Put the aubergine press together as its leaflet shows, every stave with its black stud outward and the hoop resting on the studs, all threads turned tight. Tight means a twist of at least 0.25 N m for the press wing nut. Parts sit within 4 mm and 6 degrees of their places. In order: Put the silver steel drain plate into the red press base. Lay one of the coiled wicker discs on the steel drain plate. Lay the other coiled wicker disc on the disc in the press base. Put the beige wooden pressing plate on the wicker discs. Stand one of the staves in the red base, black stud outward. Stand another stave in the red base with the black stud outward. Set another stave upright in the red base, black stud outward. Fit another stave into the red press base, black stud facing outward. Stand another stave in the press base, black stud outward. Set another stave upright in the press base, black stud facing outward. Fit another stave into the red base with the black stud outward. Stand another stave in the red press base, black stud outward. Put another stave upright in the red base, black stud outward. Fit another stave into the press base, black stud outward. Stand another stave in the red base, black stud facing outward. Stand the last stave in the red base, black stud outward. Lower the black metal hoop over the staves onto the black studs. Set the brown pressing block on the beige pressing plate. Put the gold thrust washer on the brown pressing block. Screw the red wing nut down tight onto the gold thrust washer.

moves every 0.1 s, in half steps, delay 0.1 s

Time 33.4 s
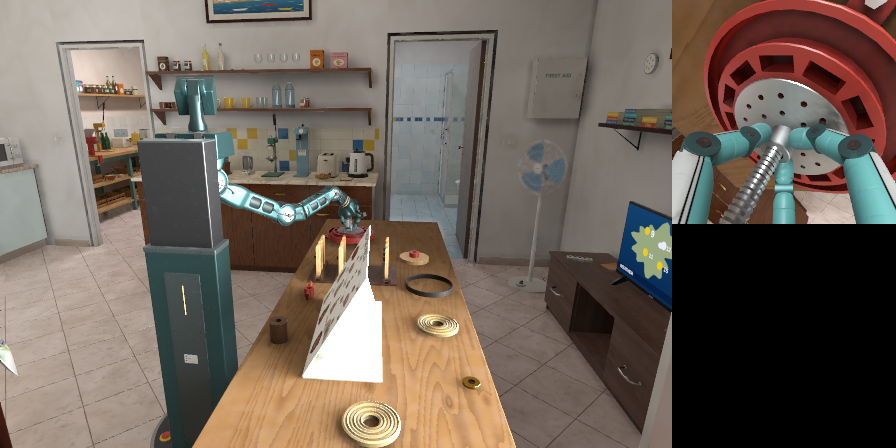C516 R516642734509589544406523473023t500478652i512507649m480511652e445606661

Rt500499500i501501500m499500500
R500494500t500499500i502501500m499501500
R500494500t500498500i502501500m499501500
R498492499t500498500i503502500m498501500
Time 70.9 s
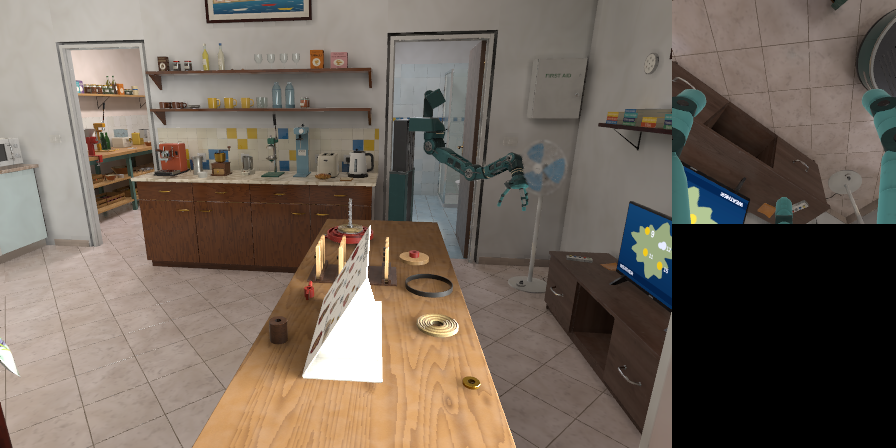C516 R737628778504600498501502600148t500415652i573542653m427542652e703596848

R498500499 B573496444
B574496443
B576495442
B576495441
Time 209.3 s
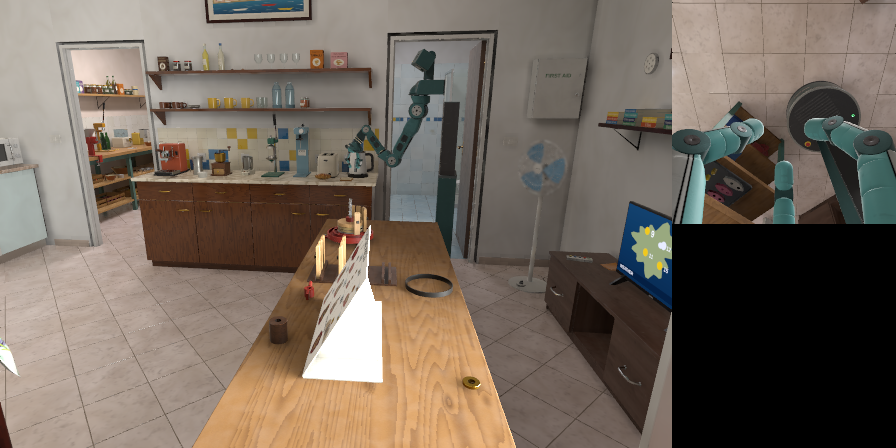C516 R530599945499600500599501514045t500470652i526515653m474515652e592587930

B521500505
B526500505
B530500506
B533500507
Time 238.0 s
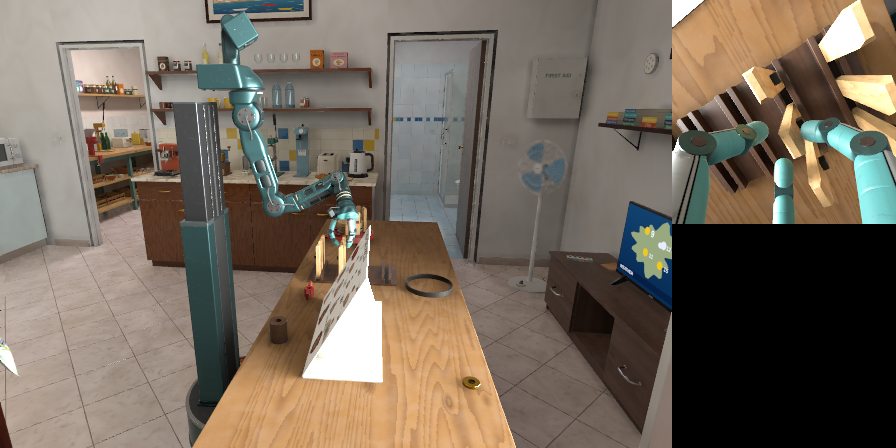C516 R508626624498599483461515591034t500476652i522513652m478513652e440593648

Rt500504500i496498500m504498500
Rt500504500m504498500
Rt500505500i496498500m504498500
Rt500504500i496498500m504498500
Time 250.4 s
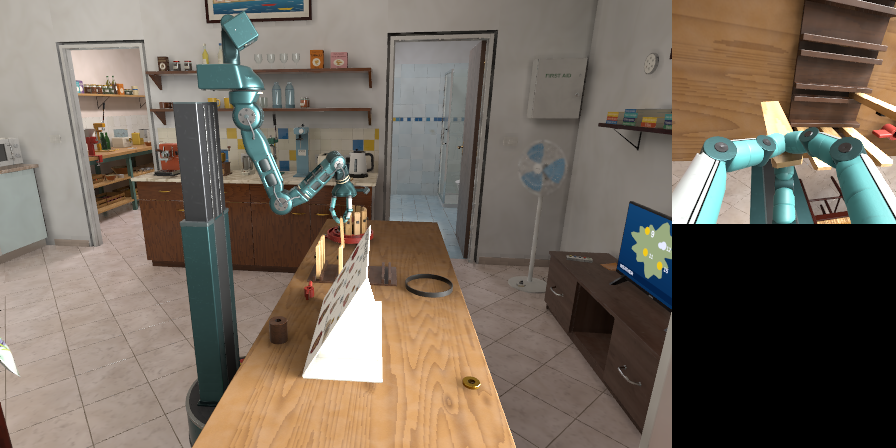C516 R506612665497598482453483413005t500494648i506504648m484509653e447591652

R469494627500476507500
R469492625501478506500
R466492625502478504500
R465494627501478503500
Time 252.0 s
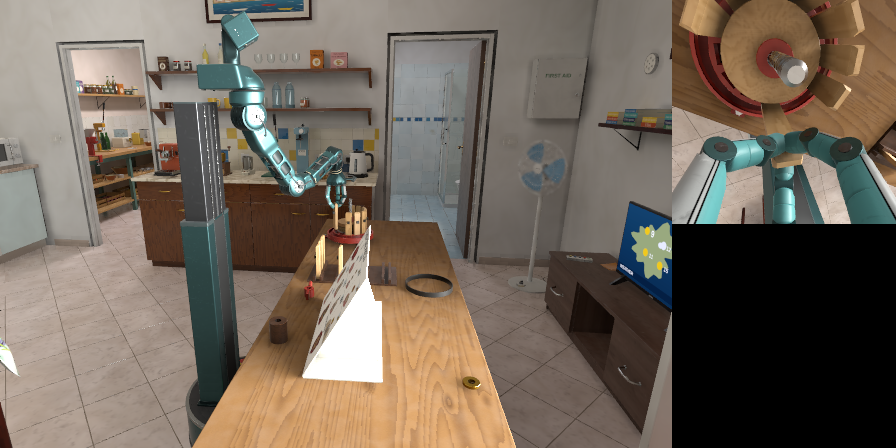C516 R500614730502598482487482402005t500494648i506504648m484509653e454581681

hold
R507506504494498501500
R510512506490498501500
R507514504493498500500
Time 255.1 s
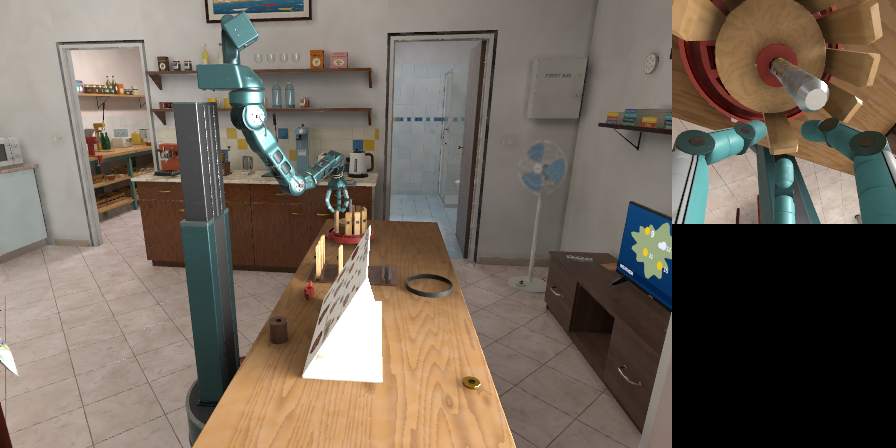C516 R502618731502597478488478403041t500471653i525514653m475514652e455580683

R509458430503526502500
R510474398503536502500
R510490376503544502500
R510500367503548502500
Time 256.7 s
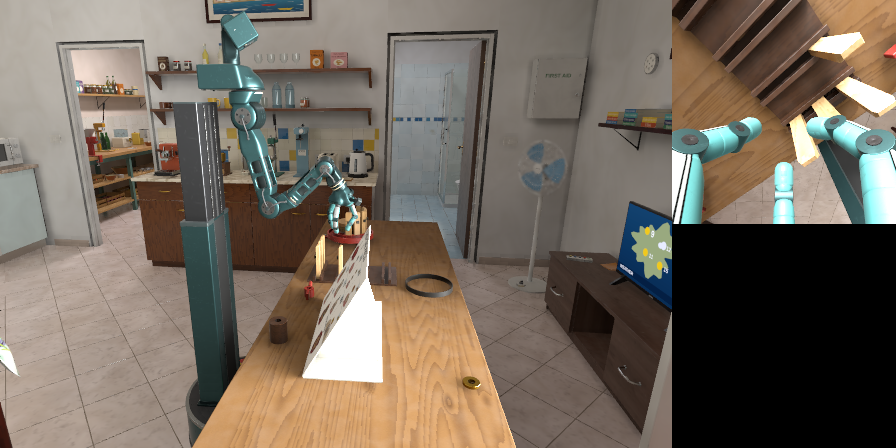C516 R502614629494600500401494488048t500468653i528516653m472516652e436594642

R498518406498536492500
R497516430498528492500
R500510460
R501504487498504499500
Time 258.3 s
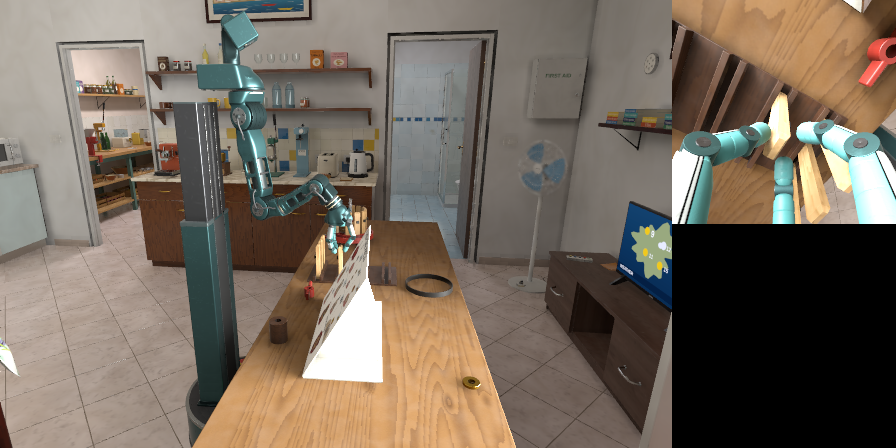C516 R502626611500600500401500512028t500479653i518511653m480512652e431595641

Rt500505500i495497500m504498500
Rt500505500i495497500m504498500
Rt500505500i495497500m504498500
Rt500500499i499499499m504498500
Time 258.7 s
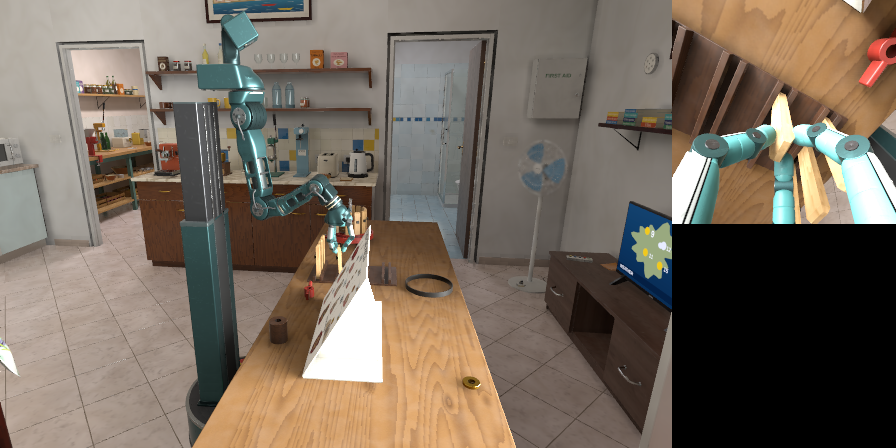C516 R502626611500600500401500512018t500483653i514508654m484510653e431595641

Rt500507497i491495495m507496496
Rt500520489i476486483m522487485
Rt500531480i465480470m533481472
Rt500535476i465480468m535480469
Rt500538474i470482472m526485478
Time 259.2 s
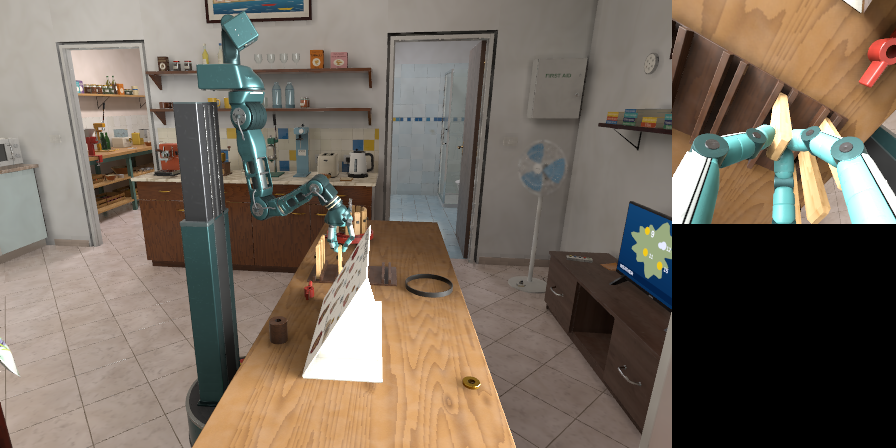C516 R502626611500600500401500512006t500481653i506503649m494504647e431595641

R500484500t500537475i472483474m523485480
R500460500i473482474m523485480
R502438501499498502500i473482474m523484480
R504428505496492502500i473481474m522484481
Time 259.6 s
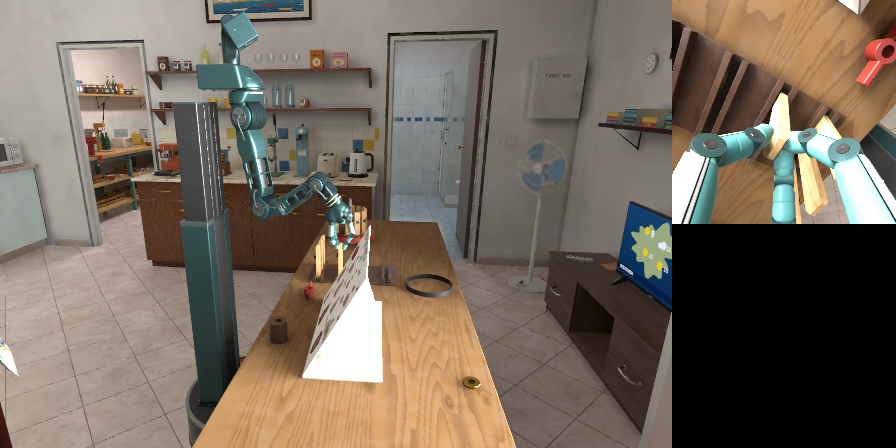C516 R502620611500600500401500512005t500481653i506503649m494504647e434594640

R514422518486476503500i474481474m522484480
R527420536475454506500t500538474i474480474m521483481
R541430554464432508500i474480474m521483481
R549448569458420511500i475479474m520482481
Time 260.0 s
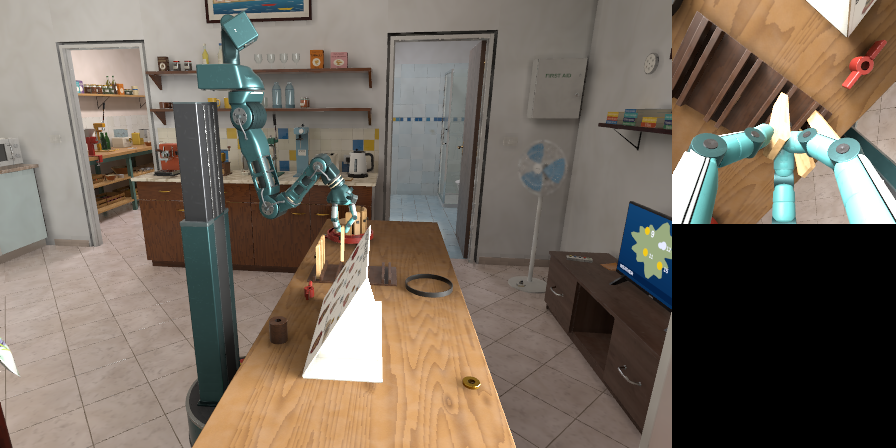C516 R506604615499599486401497488005t500481653i506503649m494504647e446591639

R554468579455414512500i475479474m520482481
R554482584454414509500t500538473i475479474m520482481
R553490588455412507500i476478475m519482482
R551494591454412509500i476478475m519482483
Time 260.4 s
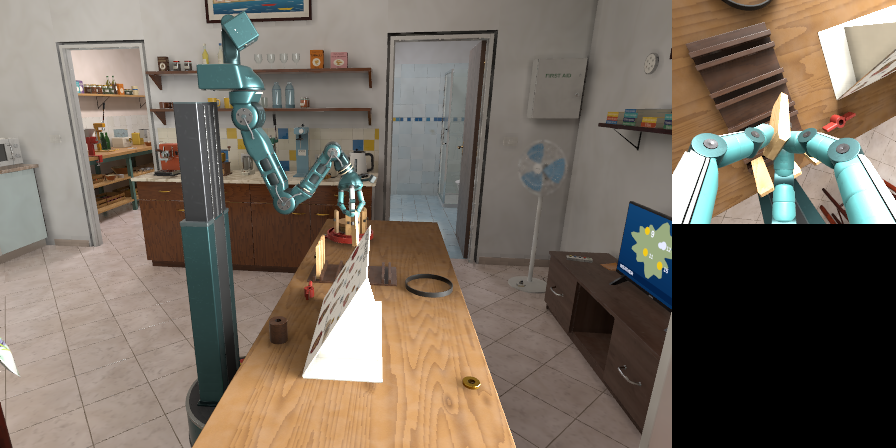C516 R516597629508591458422480441005t500481653i506503649m494504647e452589645

R551498596454414509500t500539473i476478475m518482483
R550504600455412507500t500539472i477478475m518482483
R547506605454412506500i477477475m517482483
R543506608454412506500i478477476m517481484
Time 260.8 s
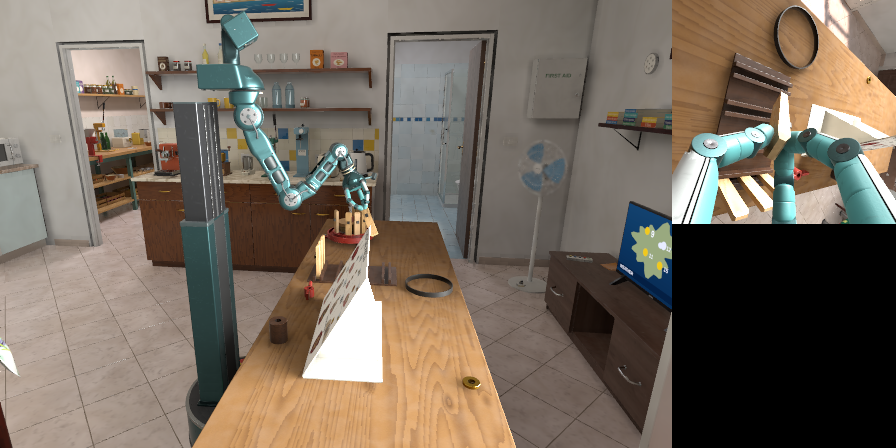C516 R528597649535575443472451418005t500481653i506503649m494504648e454588656

R540504613454412506500i478477476m516481484
R535506617455412507500i478477477m516481485
R529506620455412507500t500539471i479477476m515481485
R525506622454412506500i479476477m515481486
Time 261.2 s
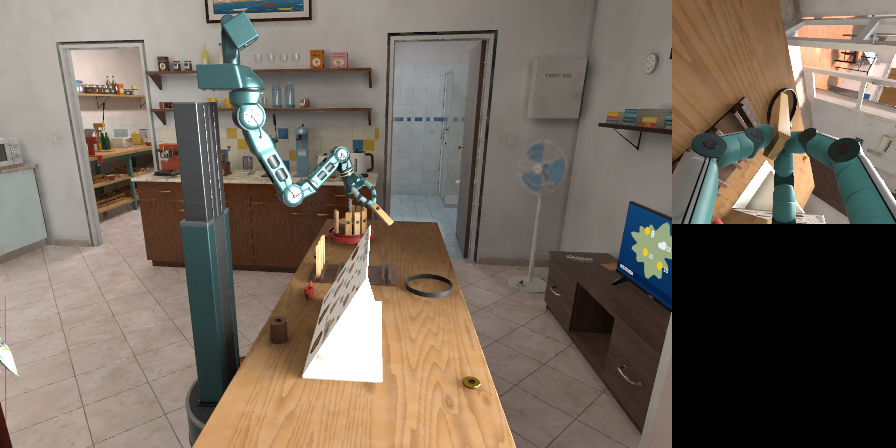C516 R538598677570557456529422444005t500481653i506503649m494504648e454586667

R518506625454412506500i479476477m514481486
R512504628452412508500i480476477m513481486
R504502628452412508500t500540471i480476478m513481487
R497502628452412508500i480476478m512481487
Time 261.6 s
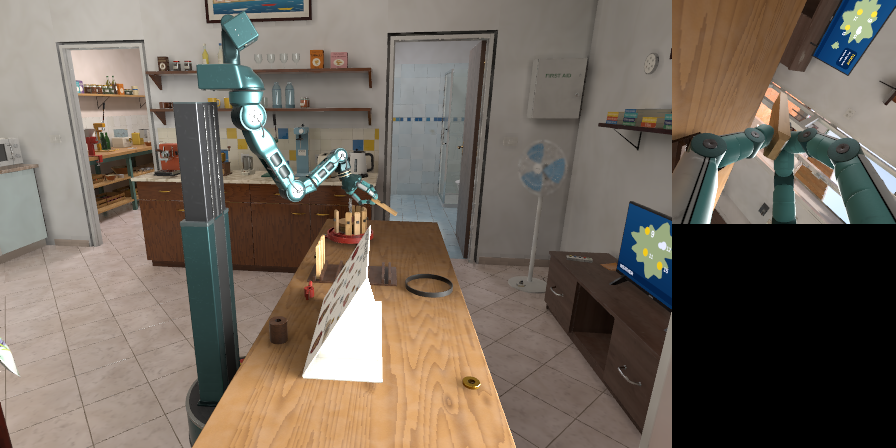C516 R542599705585551489552414502005t500481653i506503649m494504648e456582676

R487502626451414510500t500540470i481475478m512481487
R477500623450414511500i481475478m511481488
R466498618449414513500i482475478m511480488
R454496610448416512500i482475479m510480489
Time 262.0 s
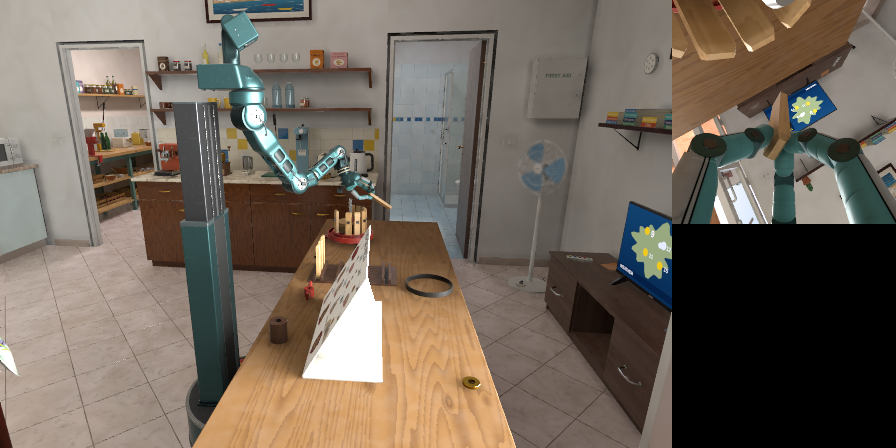C516 R539599732577560522537430561005t500481653i506503649m494504648e458575688

R443496601447416514500i482475479m510480489
R431496591445416515500t500540469i482475479m509480489
R419498579445418515500i482475479m509480489
R407502565444418517500i482475479m509480489
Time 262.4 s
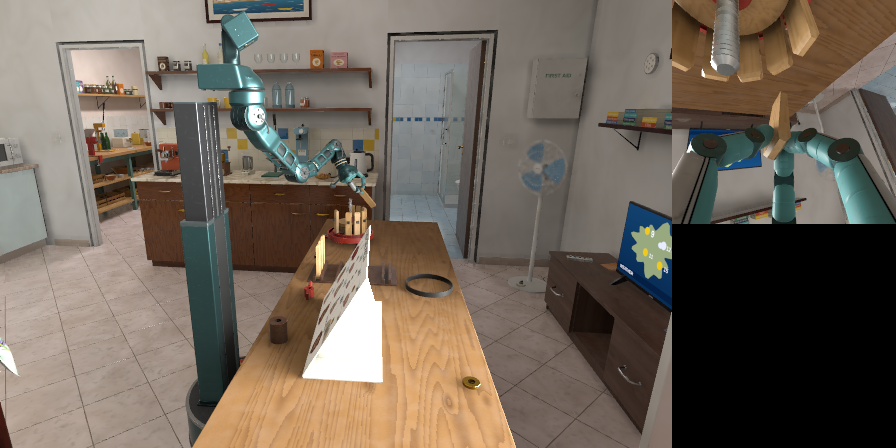C516 R525599754551579534493464593005t500481653i506503649m494504648e457566701

R399508548445420520500i482475479m509480489
R389516529444422521500i482475479m509480489
R394526511447430524500i482475479m509480489
R407536494452440524500i482475479m509480489
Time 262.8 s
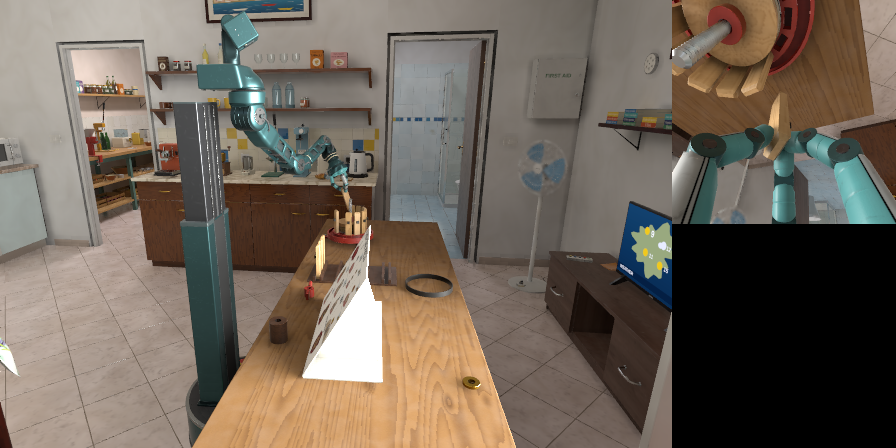C516 R502602762522596519443496582005t500481652i506503649m494504648e450561709

R444540476461456520500i482475479m509480489
R488540459473472516500i482475479m509480489
R523536453485484512500i482475479m509480489
R542530456i482475479m509480489
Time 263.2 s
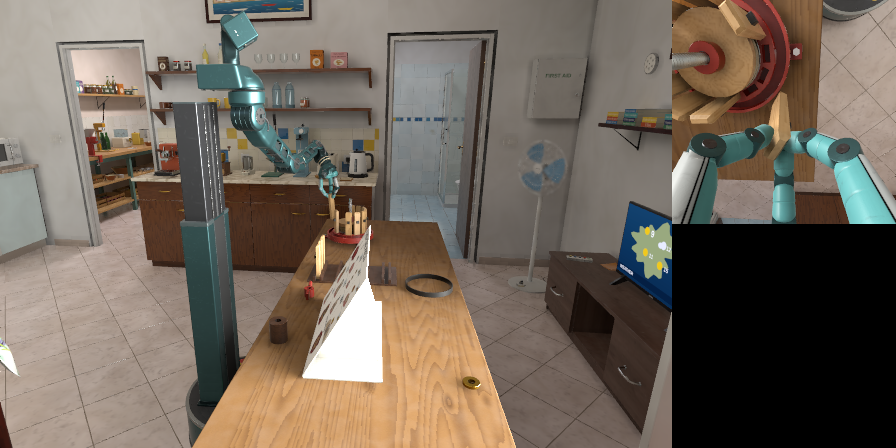C516 R493611756505600498422505562005t500481652i506503649m494504648e449563708

R539518468i482475479m509480489
R520506484i482475479m509480489
Ri482475479m509480489
Ri482475479m509480489
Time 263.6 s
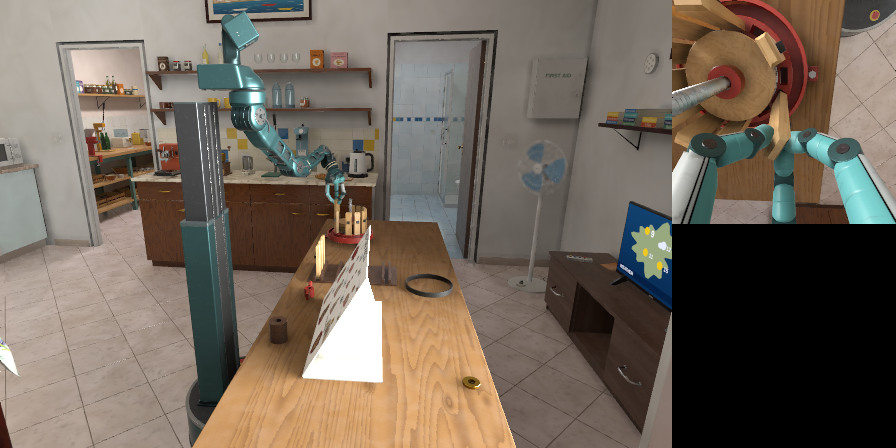C516 R499614750504600497421504561005t500481652i506503649m494504648e451565705

R499500502498500499500i482475479m509480489
Ri482475479m509480489
Ri482475479m509480489
Ri482475479m509480489
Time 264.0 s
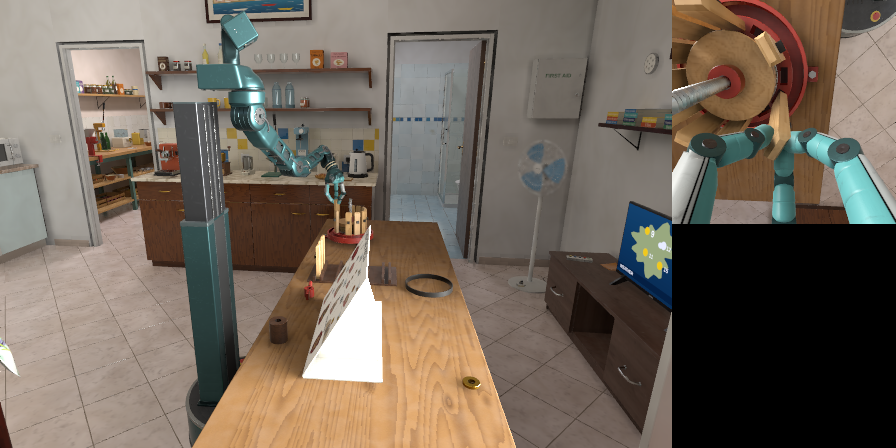C516 R499614750504600497421505561005t500481652i506503649m494504648e451564706

R504502498503500502500i482475479m509480489
R511508493509502508500i482475479m509480489
R515512491509504508500i482475479m509480489
R509514494506502506500i482475479m509480489
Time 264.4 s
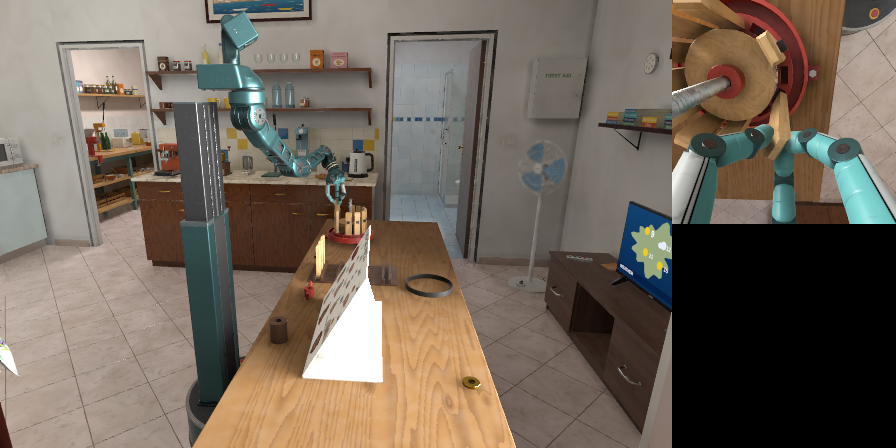C516 R500615750501600500421500562005t500481652i506503649m494504648e453565704

R501518498i482475479m509480489
R500524500i482475479m509480489
R499526502i482475479m509480489
R500526500i482475479m509480489
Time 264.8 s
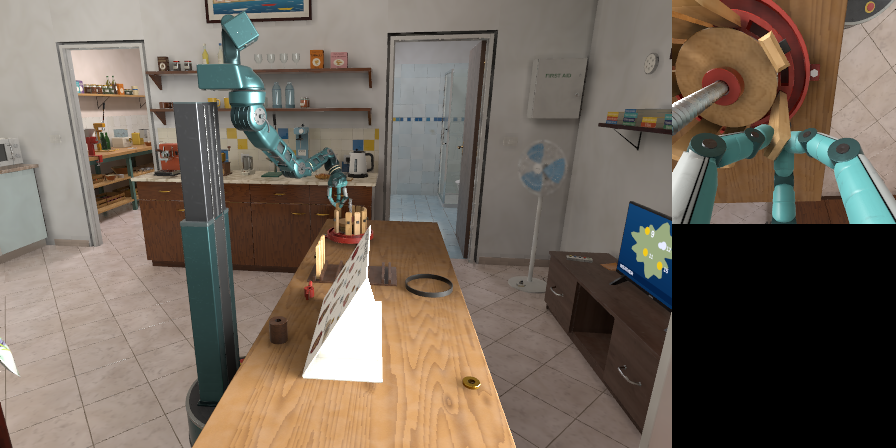C516 R501619749499600502422498562005t500482652i506503649m494504648e454566703

R500520500i482475479m509480489
R501510498i482475479m509480489
Ri482475479m509480489
Ri482475479m509480489
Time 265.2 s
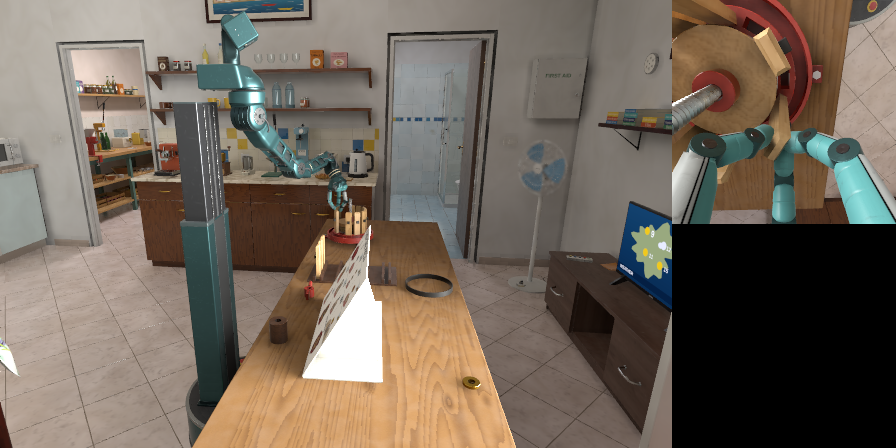C516 R501623749499600502422498562005t500482652i506503649m494504648e454566703

Ri482475479m509480489
Rt500523488i489488491m506492496
R500498500t500499500i499500500m501500500
Ri501500500m499500500
Rt500499500i501501500m499501500
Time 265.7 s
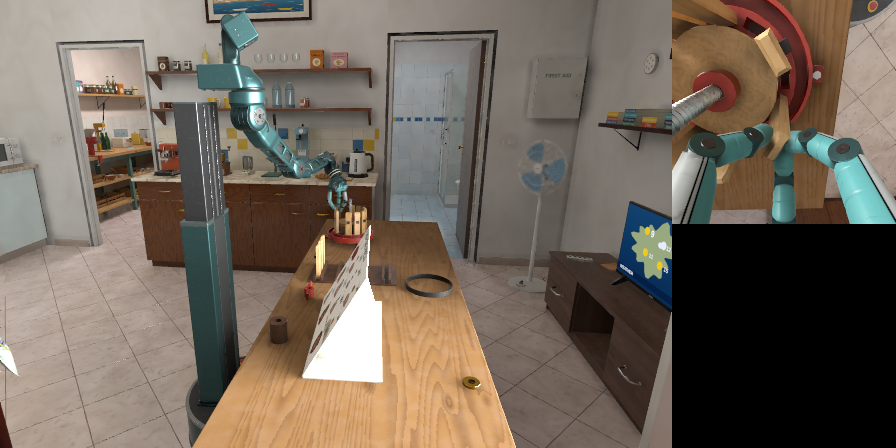C516 R501623749499600502422498562009t500478653i507504650m492504649e453566703

Rt500500499i502501499m498501499
Rt500499499i502501499m498501499
Rt500495499i511507501m491505502
Rt500495499i513508502m489507503
Rt500497500i510506503m490506504
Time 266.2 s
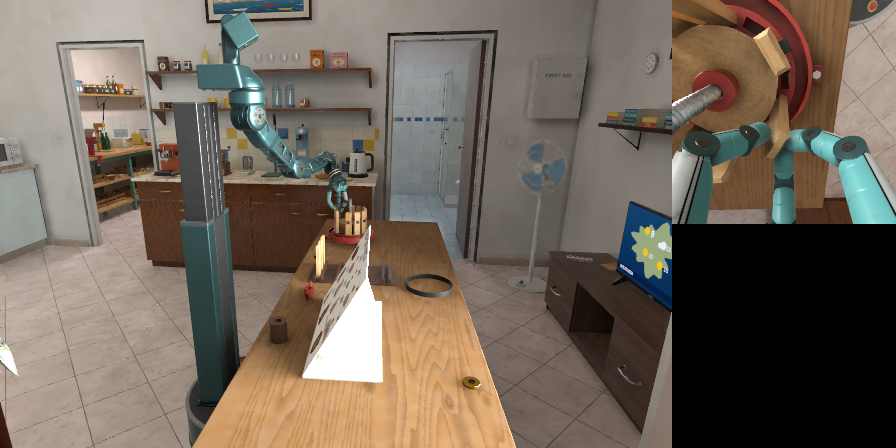C516 R501623749499600502422498562020t500475652i513507650m488507649e453566703

Rt500501500i505503502
Rt500503500
Rt500502500
hold
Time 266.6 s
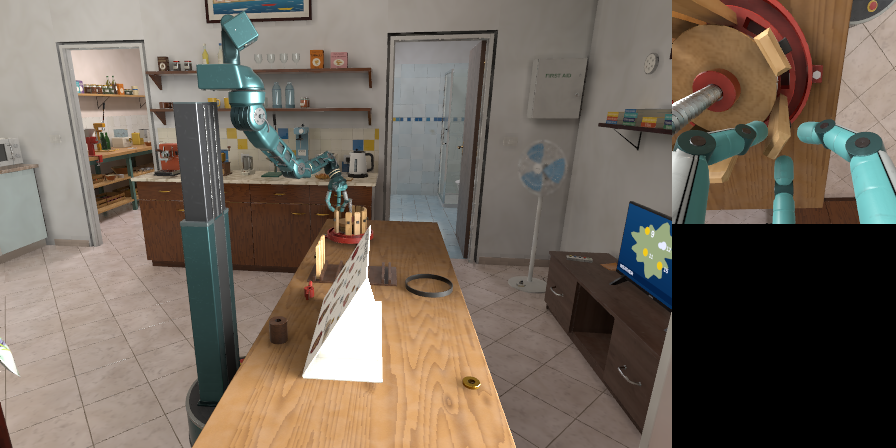C516 R501623749499600502422498562031t500475652i520512652m480512652e453566703

hold
R500474500t500494500i506503500m494504500
R502448501t500492500i508504500m492504500
R511436509504502498500
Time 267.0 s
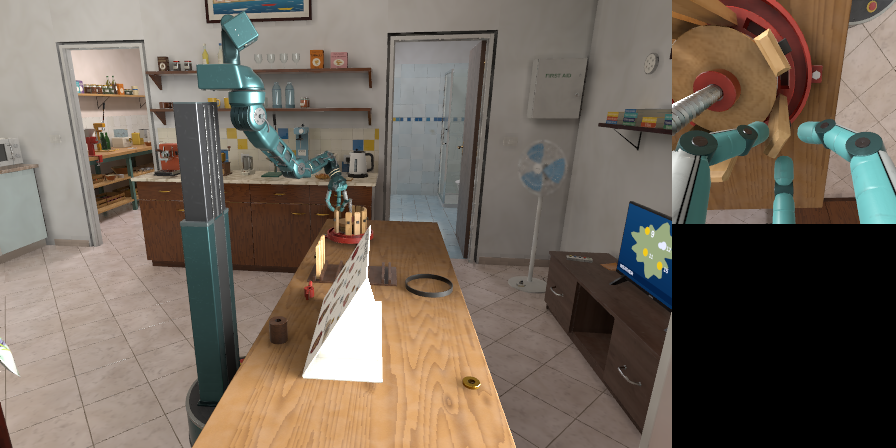C516 R501619749499600502422498562037t500472652i523513652m477513652e454565703

R525440513509508496500
R554446512522518495500
R582458505534530495500
R597474485545550493500
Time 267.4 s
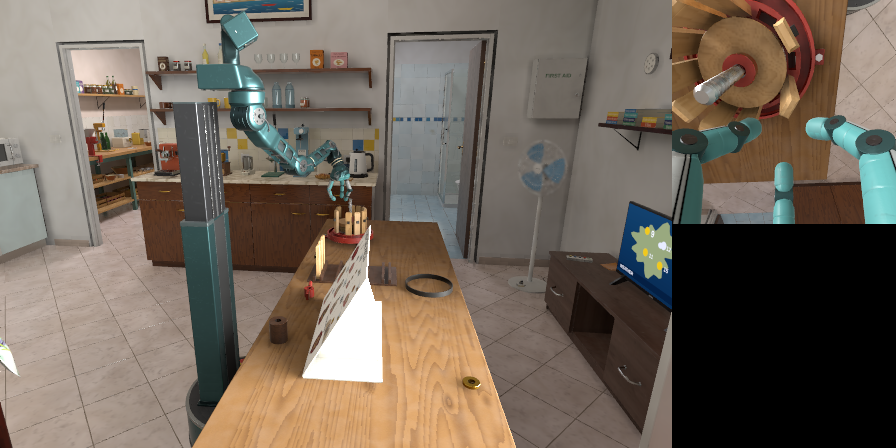C516 R507608752502599510426495567048t500468652i528516652m472516652e457563704

R595488465550568491500
R581500450549578493500
R566504444547580497500
R550510439545582500500
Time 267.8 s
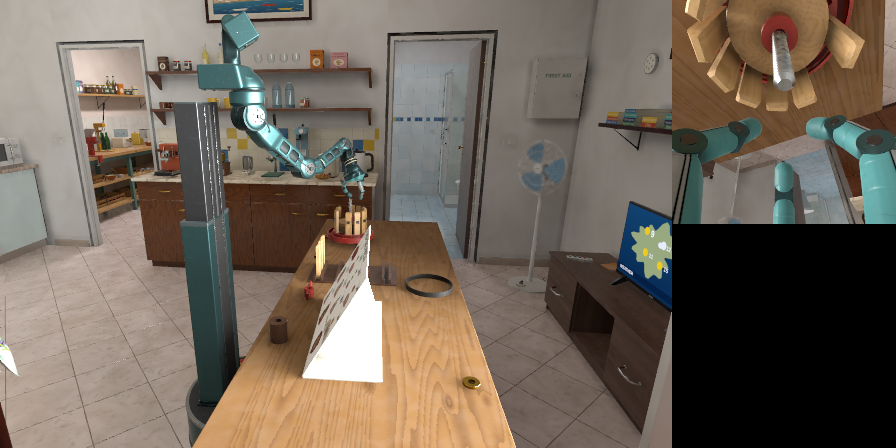C516 R529605745522589541467467589048t500468652i528516652m472516652e465568691

R542514437545584504500
R535518432542584508500
R530520429543584511500
R518522426544584513500
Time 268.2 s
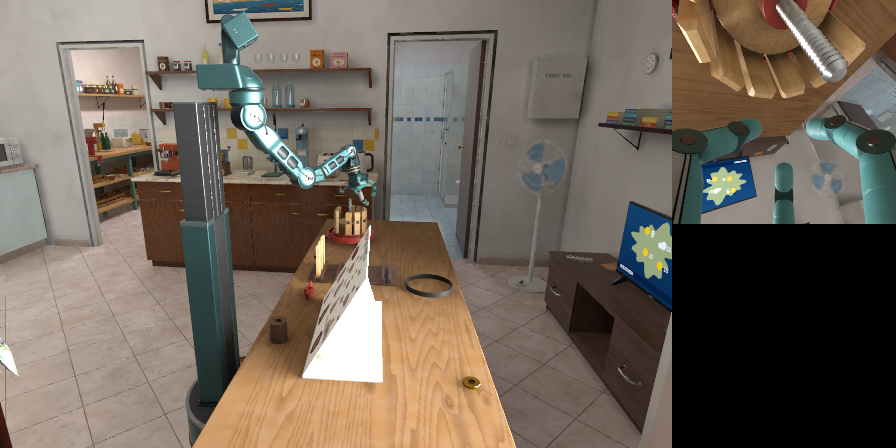C516 R537607734544577547515442580048t500468652i528516652m472516652e465574683

R506524423544582516500
R492524419543582518500
R482524416542582519500
R473520415542582524500
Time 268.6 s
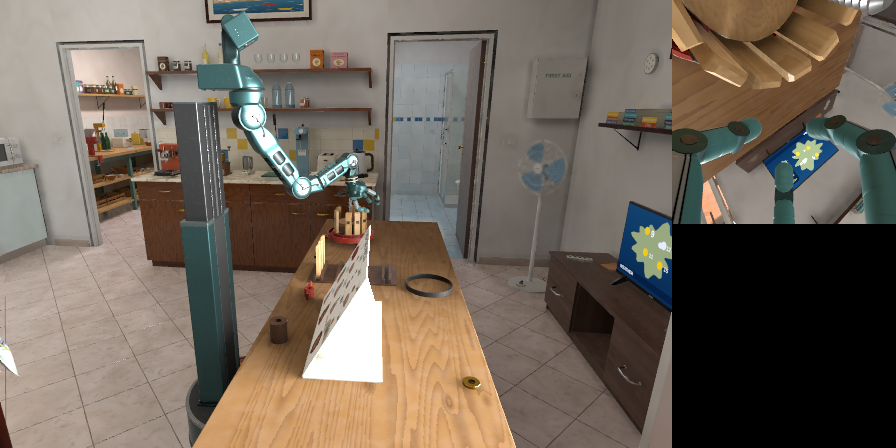C516 R539612717563569537559427534048t500468652i528516652m472516652e460582671

R467514413541582526500
R460508409538582529500
R456504408539580532500
R451502410539580532500
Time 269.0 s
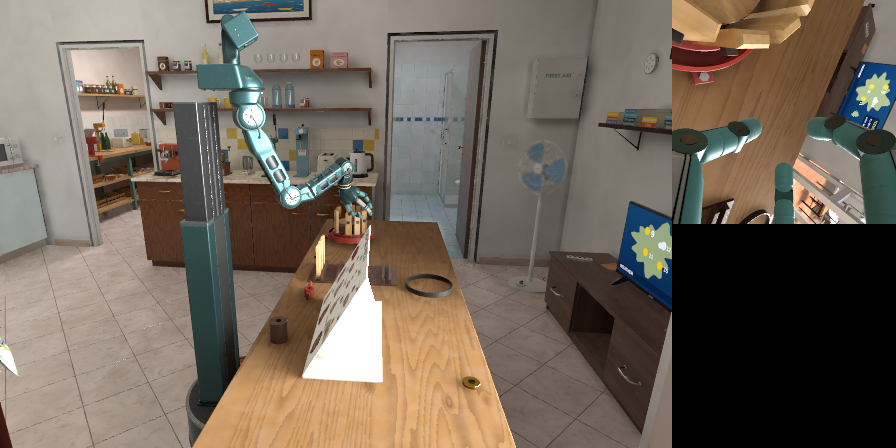C516 R531615695565574516574443464048t500467652i528516652m472516652e449590658

R446498409536582532500
R442494409534582536500
R440494408535580538500
R437494408535580538500
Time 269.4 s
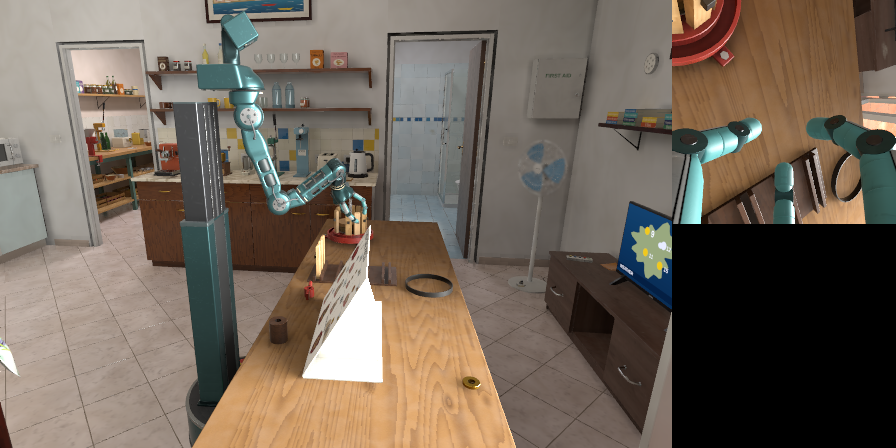C516 R519614676551586503546476415048t500467652i528516652m472516652e440593650

R436494410532580539500
R432496412531580541500
R430500413531580541500
R432506417529576540500
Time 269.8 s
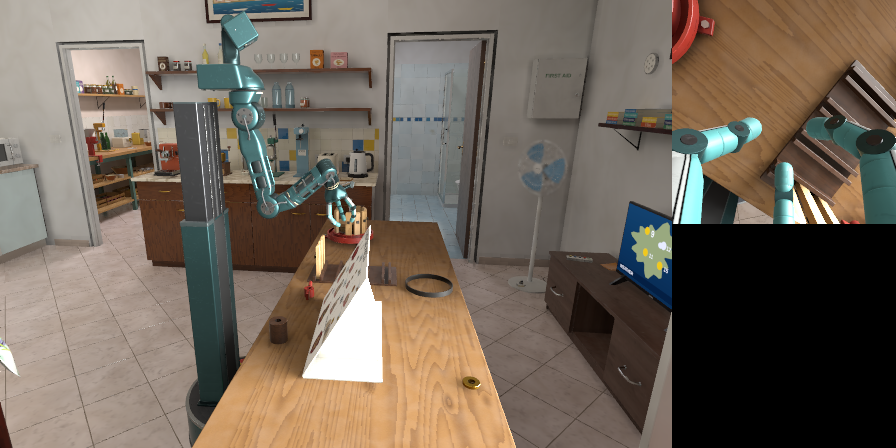C516 R506613659528596503500503400048t500467652i528516652m472516652e434594646

R435512423526570538500
R445516437520558532500
R461516454516544524500
R478512474509524513500
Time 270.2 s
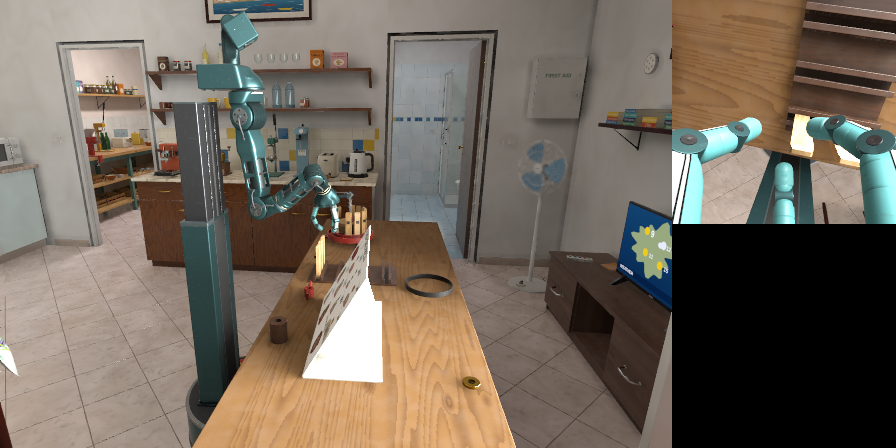C516 R490616642505599515445516418048t500468652i528516652m472516652e427595644

hold
R500500500497500501500
hold
hold
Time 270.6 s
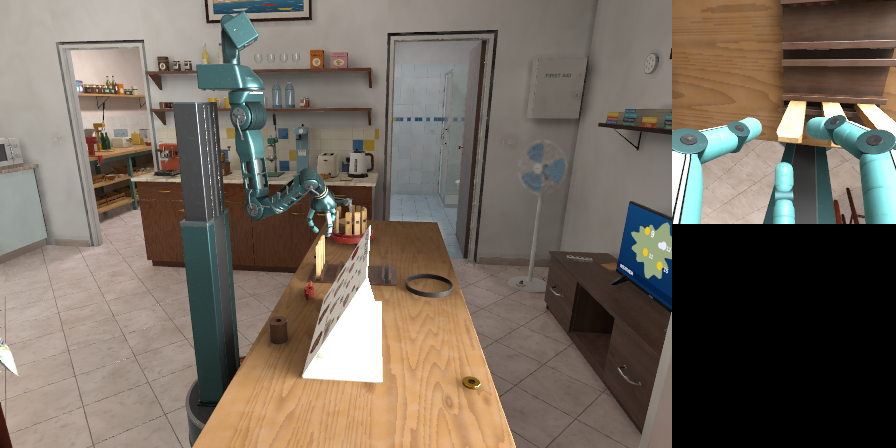C516 R489617640502598518439515422048t500467652i528516652m472516652e426595644

R501518498500500500500t500502500i498499500m502499500
R499536497t500504500i496498500m503498500
R498542499t500504500
R499536502t500504500i496498500m503498500
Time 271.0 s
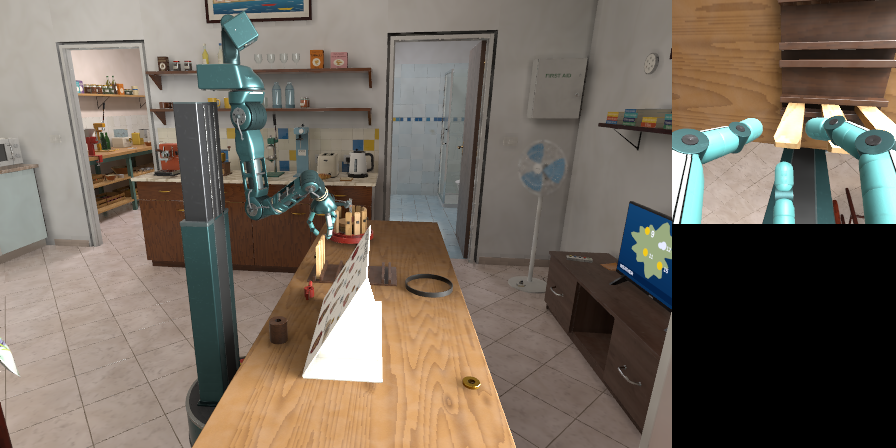C516 R489622640502598517439515422043t500470652i526515652m474515652e424595645

R500522500t500504500i496498500m503498500
R500508500t500504500i496498500m503498500
Rt500504500i496498500m503498500
R500500500t500504500i496498500m503498500
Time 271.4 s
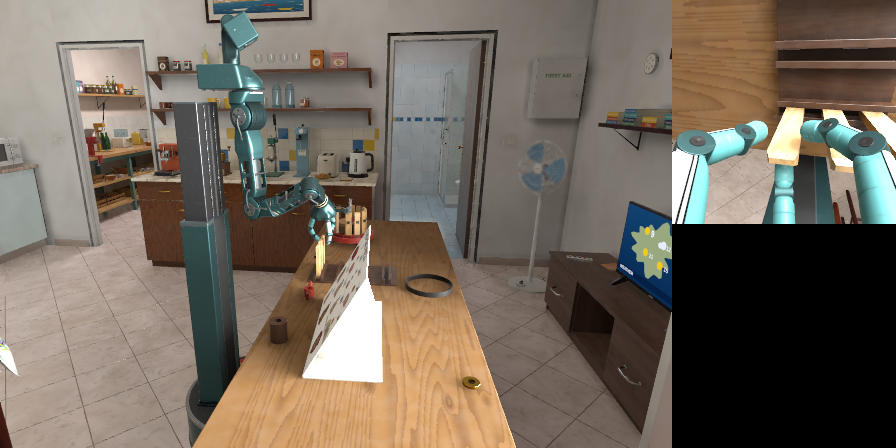C516 R489626640502598517439515422035t500474652i522513652m477513652e423595646

Rt500504500i496498500m503498500
Rt500504500i496498500m503498500
Rt500504500i496498500m503498500
Rt500504500i496498500m503498500
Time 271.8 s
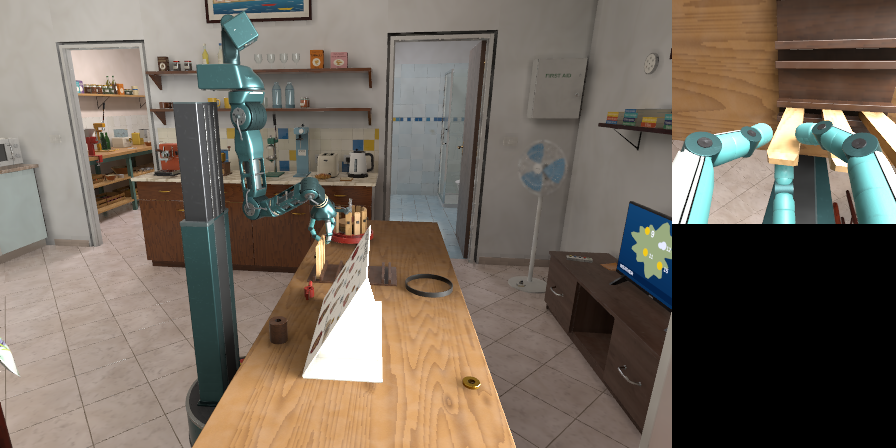C516 R489626640502598517439515422026t500479652i518510652m480511652e423595646

Rt500504500i496498500m504498500
Rt500504500i496497500
Rt500504500i496497500m504498500
Rt500500501i495497500m499500500
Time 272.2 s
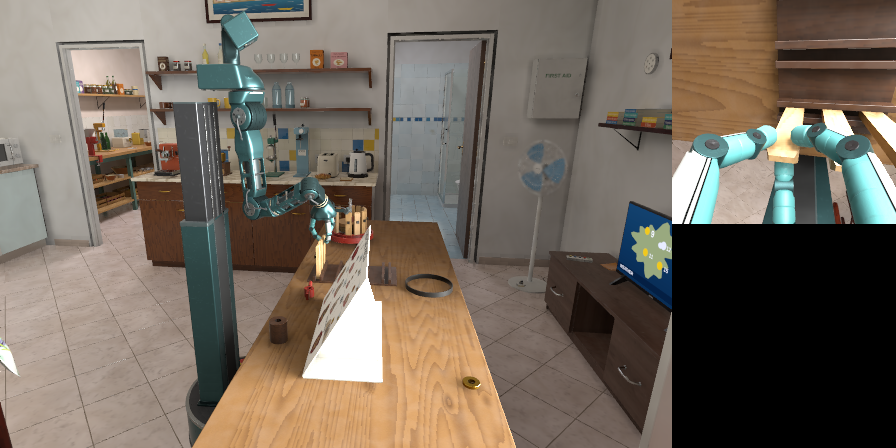C516 R489626640502598517439515422017t500485652i513508653m483510653e423595646

R500496500t500506497i490495495m510494495
R500474500t500519489i476486482m525485483
R502450501t500529480i466480467m537479469
R506436509499498494500t500527480i467481466m539477465
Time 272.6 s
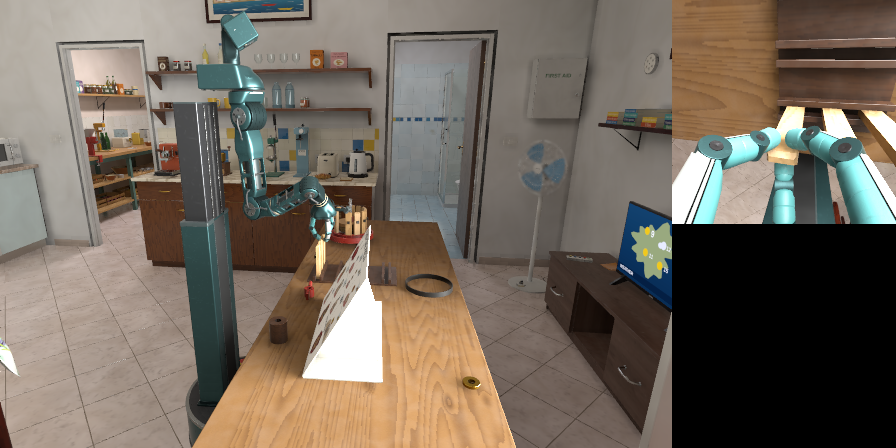C516 R488622640502599517439515422006t500492649i506504650m484509652e425595645

R513432520494492487500t500523483i469482469
R527440540485474474500t500522484m539477466
R538452559476452463500
R546468574468436456500
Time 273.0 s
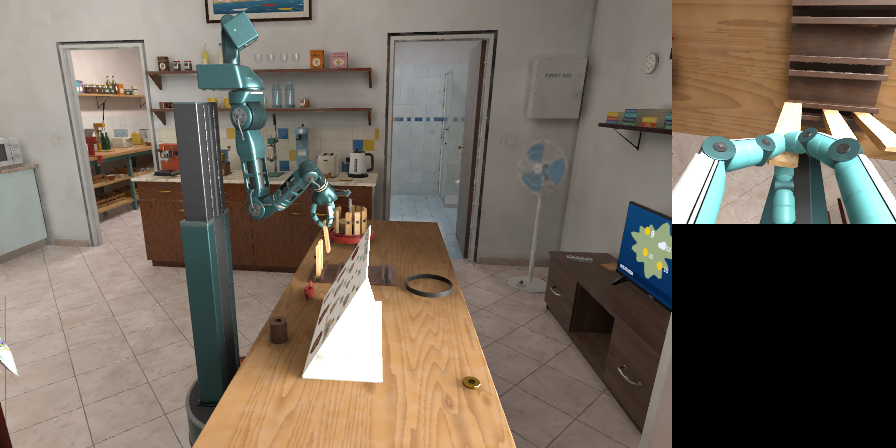C516 R493609646514598510453516413005t500494648i506503649m484510652e428595644

R550484579466428457500
R549496580463424458500
R549502580463422458500
R549506580463420458500
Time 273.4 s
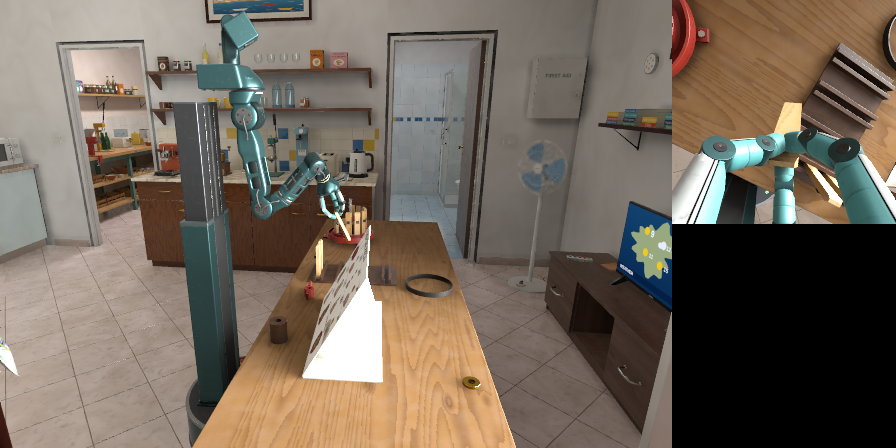C516 R504606662542591500507496400005t500494648i506503649m484510652e431595647

R548508582462420459500
R548508582461420461500
R547508584461420461500
R545508583461420461500
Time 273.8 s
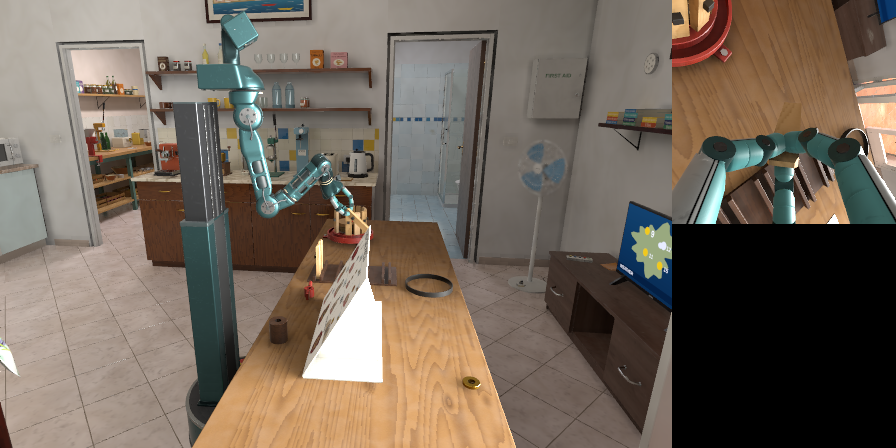C516 R515607680565575507554461426005t500494648i506503649m484510652e435594651

R542506583460420463500
R539502584459420464500
R539498584458420466500
R537494585456420468500
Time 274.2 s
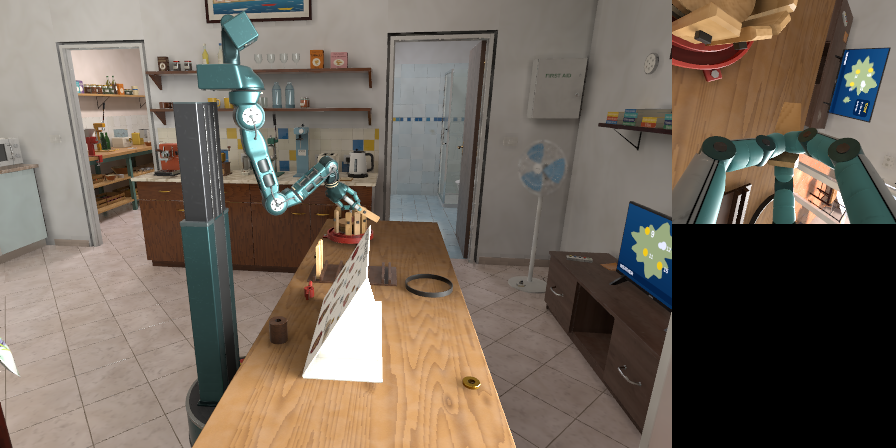C516 R525608698574561528567429480005t500494648i506503649m484510652e442592657

R534490585455418470500
R528488584454418471500
R523484583453418473500
R517482582454418476500
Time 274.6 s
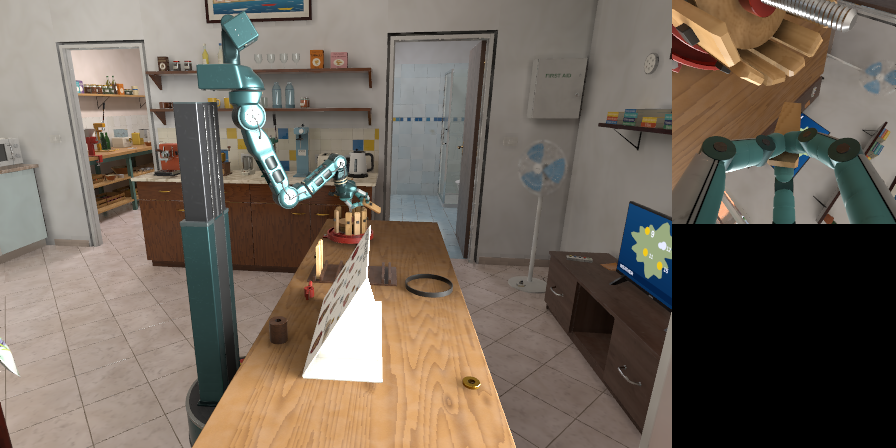C516 R531606717563560550543420541005t500494648i506503649m484510652e453586667

R510480582454418476500
R503480582453418477500
R493482583452418479500
R483486584452418479500
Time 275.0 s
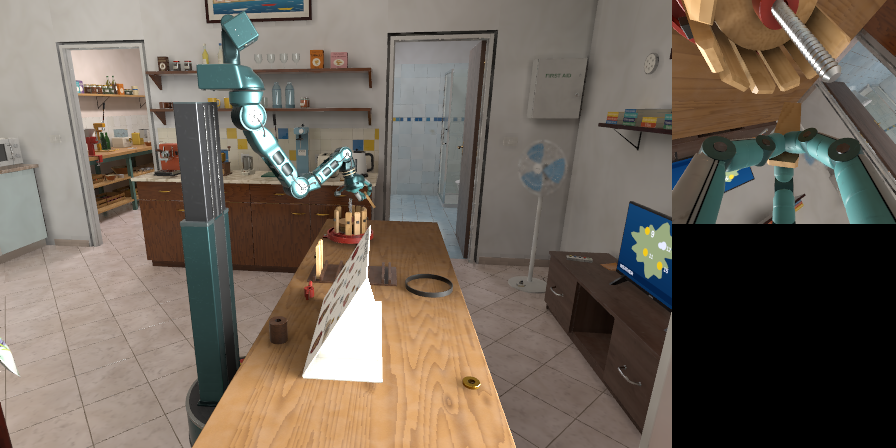C516 R533603732543568559500435576005t500494648i506503649m484510652e460580677

R472492582452418479500
R457498579451418481500
R445504576450420482500
R434512572450420482500
